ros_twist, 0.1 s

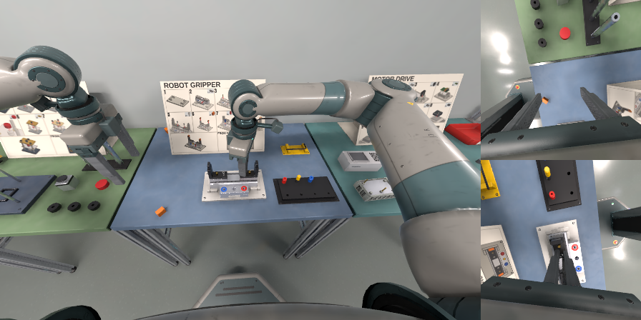R 480 -34 87, 0 0 -100, -94 34 0, 8. L 463 316 157, 0 0 -100, 100 0 0, 99. Base. Camera 134 -3 523, 67 -4 -74, -6 -100 0

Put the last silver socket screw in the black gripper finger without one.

right_twist: {linear: {x: 0.000, y: 0.000, z: 0.000}, angular: {x: -0.01, y: 0.00, z: -1.54}}
right_gripper: {position: 0.000}
left_twist: {linear: {x: 0.000, y: 0.000, z: 0.000}, angular: {x: 0.00, y: 0.00, z: 0.00}}
left_gripper: {position: 0.099}
cmd_vel: {linear: {x: 0.000, y: 0.000}, angular: {z: 0.00}}
